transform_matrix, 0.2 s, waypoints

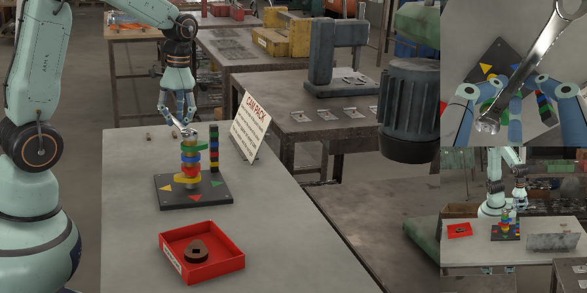R 318 166 177, -7 -3 -100, 97 24 -7, 25, tips 0 -17 149, 18 14 147, -18 14 147. Base. Camera 186 -1155 640, 17 91 -38, 98 -19 0
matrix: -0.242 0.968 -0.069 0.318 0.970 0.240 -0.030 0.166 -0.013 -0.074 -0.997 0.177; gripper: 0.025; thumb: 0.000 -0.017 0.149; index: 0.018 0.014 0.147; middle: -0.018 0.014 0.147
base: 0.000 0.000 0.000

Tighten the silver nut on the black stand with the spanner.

matrix: -0.105 0.992 -0.072 0.332 0.994 0.103 -0.020 0.169 -0.013 -0.074 -0.997 0.177; gripper: 0.010; thumb: 0.000 0.004 0.139; index: 0.018 0.008 0.146; middle: -0.017 0.002 0.144
